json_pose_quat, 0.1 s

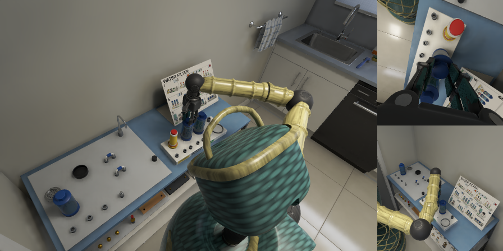R 648 -241 192, 0 -1 -100, 95 30 0, 36. Camera -1 203 986, 56 -39 -73, -46 -88 11
{"arm": {"position": [0.648, -0.241, 0.192], "rotation": [0.004, 0.590, 0.807, -0.005], "gripper": 0.036}}

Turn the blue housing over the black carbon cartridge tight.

{"arm": {"position": [0.648, -0.237, 0.191], "rotation": [0.001, 0.751, 0.661, -0.001], "gripper": 0.022}}
